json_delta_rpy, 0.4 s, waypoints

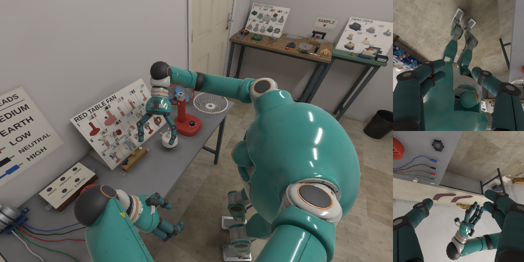R 470 -18 310, 2 68 -73, -100 0 -4, 90, tips 0 -54 145, 12 53 147, -12 53 147. L 384 220 257, -50 -24 -83, 51 -86 -6, 46, tips 0 32 145, 12 -31 147, -12 -31 147. Base. Camera 318 407 796, 2 -70 -71, -100 -5 2

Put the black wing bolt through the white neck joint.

{"right": {"position": {"x": 61.6, "y": -18.3, "z": -30.6}, "rotation": {"roll": -10.6, "pitch": 2.3, "yaw": -8.7}, "grip": 0.50, "thumb": {"thumb_x": 0.0, "thumb_y": 15.6, "thumb_z": 0.1}, "index": {"index_x": 0.0, "index_y": -12.6, "index_z": 0.0}, "middle": {"middle_x": 0.0, "middle_y": -11.6, "middle_z": 0.0}}, "left": {"position": {"x": -0.1, "y": 0.0, "z": 0.0}, "grip": 0.37, "thumb": {"thumb_x": 0.0, "thumb_y": 0.5, "thumb_z": 0.0}, "index": {"index_x": 0.0, "index_y": -0.6, "index_z": -0.1}, "middle": {"middle_x": 0.0, "middle_y": -0.6, "middle_z": -0.1}}, "base": {"forward": -0.1, "left": 0.0, "turn_left": 0.0}}
